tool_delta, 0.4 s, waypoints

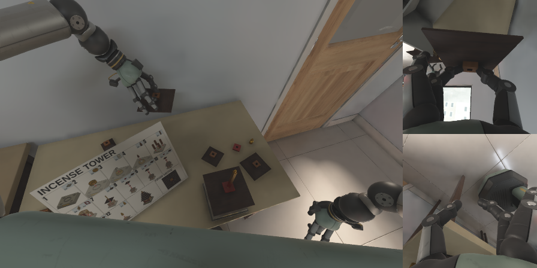R 437 735 97, -1 100 0, -37 0 -93, 30, tips 0 -25 145, 23 101 131, 0 23 146, -23 100 131. L -178 429 483, 55 84 -3, 4 0 100, 22, tips 0 21 145, 23 -79 145, 0 -19 146, -23 -78 145. Base. Camera 740, 0 82 57, 100 0 0

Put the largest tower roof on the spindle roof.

R500500500500500500499t500500500i500502498m500500500r500503497 L413426515515500522485t500486495i500501501m500520492r500500500 B500500500
